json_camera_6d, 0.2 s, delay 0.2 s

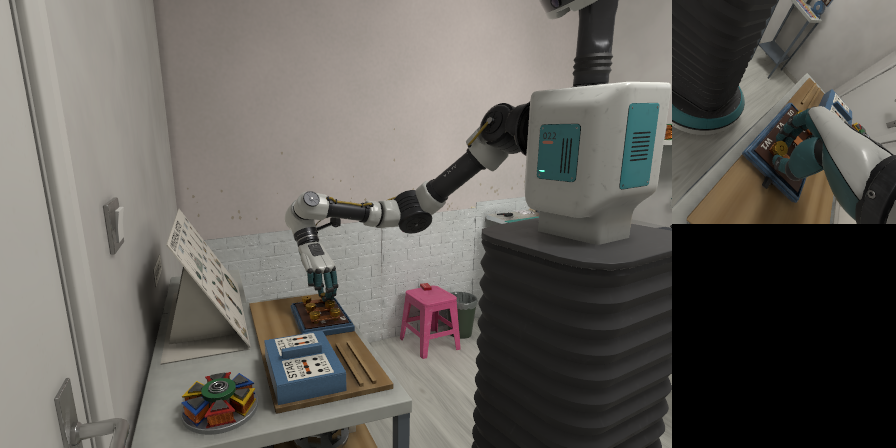R -30 185 1117, 3 97 22, 48 18 -86, 19, tips 14 30 124, 24 64 125, 7 63 125, -10 40 63, -21 39 57. Base. Camera 493, -3 -97 -23
{"arm": {"position": [-0.030, 0.185, 1.117], "rotation": [0.875, -0.131, 0.467, 0.484, 0.183, -0.856], "gripper": 0.019, "thumb": [0.014, 0.030, 0.124], "index": [0.024, 0.064, 0.125], "middle": [0.007, 0.063, 0.125], "ring": [-0.010, 0.040, 0.063], "little": [-0.021, 0.039, 0.057]}, "base": [0.000, 0.000, 0.000]}

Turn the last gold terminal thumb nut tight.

{"arm": {"position": [-0.028, 0.185, 1.119], "rotation": [0.952, 0.049, -0.301, -0.305, 0.220, -0.927], "gripper": 0.004, "thumb": [0.017, 0.039, 0.121], "index": [0.023, 0.058, 0.123], "middle": [0.006, 0.058, 0.122], "ring": [-0.010, 0.040, 0.059], "little": [-0.021, 0.040, 0.053]}, "base": [0.000, 0.000, 0.000]}
